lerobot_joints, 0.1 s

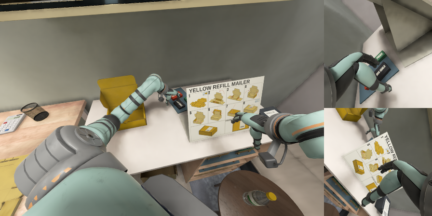R joints 77 51 -55 133 90 -102 72, 395 -55 251, 21 -18 -96, 65 76 0, 81, tips 13 -10 103, 18 89 104, 3 89 105. L joints 25 41 -4 100 80 -89 17, 521 297 102, 5 -4 -100, -88 48 -7, 63, tips 13 -1 104, 18 -77 105, 4 -77 105. Torso joints 309. Base. Head 36 44. Camera 92 49 578, 54 42 -73, 59 -81 -4
{"right_j1.pos": 77.3, "right_j2.pos": 50.6, "right_j3.pos": -55.0, "right_j4.pos": 133.2, "right_j5.pos": 90.5, "right_j6.pos": -102.5, "right_j7.pos": 72.4, "right_grip.pos": 100, "right_thumb_x.pos": 12.6, "right_thumb_y.pos": -10.2, "right_thumb_z.pos": 103.4, "right_index_x.pos": 18.2, "right_index_y.pos": 88.9, "right_index_z.pos": 103.9, "right_middle_x.pos": 3.2, "right_middle_y.pos": 89.3, "right_middle_z.pos": 105.1, "left_j1.pos": 25.3, "left_j2.pos": 41.2, "left_j3.pos": -3.9, "left_j4.pos": 100.1, "left_j5.pos": 79.7, "left_j6.pos": -89.2, "left_j7.pos": 16.8, "left_grip.pos": 78, "left_thumb_x.pos": 12.7, "left_thumb_y.pos": -1.4, "left_thumb_z.pos": 104.5, "left_index_x.pos": 17.8, "left_index_y.pos": -76.6, "left_index_z.pos": 105.4, "left_middle_x.pos": 3.5, "left_middle_y.pos": -77.0, "left_middle_z.pos": 105.3, "t1.pos": 309.0, "forward.pos": 0.0, "left.pos": 0.0, "turn_left.pos": 0.0, "pan.pos": 36.0, "tilt.pos": 44.1}

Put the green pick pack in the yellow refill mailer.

{"right_j1.pos": 77.2, "right_j2.pos": 50.7, "right_j3.pos": -54.9, "right_j4.pos": 133.2, "right_j5.pos": 90.5, "right_j6.pos": -102.4, "right_j7.pos": 72.4, "right_grip.pos": 100, "right_thumb_x.pos": 12.5, "right_thumb_y.pos": -10.2, "right_thumb_z.pos": 103.1, "right_index_x.pos": 18.1, "right_index_y.pos": 89.0, "right_index_z.pos": 103.9, "right_middle_x.pos": 3.6, "right_middle_y.pos": 89.7, "right_middle_z.pos": 104.9, "left_j1.pos": 31.6, "left_j2.pos": 37.5, "left_j3.pos": -6.0, "left_j4.pos": 90.2, "left_j5.pos": 75.5, "left_j6.pos": -86.2, "left_j7.pos": 12.3, "left_grip.pos": 74, "left_thumb_x.pos": 12.7, "left_thumb_y.pos": -2.4, "left_thumb_z.pos": 104.5, "left_index_x.pos": 16.8, "left_index_y.pos": -76.6, "left_index_z.pos": 105.4, "left_middle_x.pos": 3.5, "left_middle_y.pos": -77.0, "left_middle_z.pos": 104.3, "t1.pos": 309.3, "forward.pos": 0.0, "left.pos": 0.0, "turn_left.pos": 0.0, "pan.pos": 36.0, "tilt.pos": 44.1}
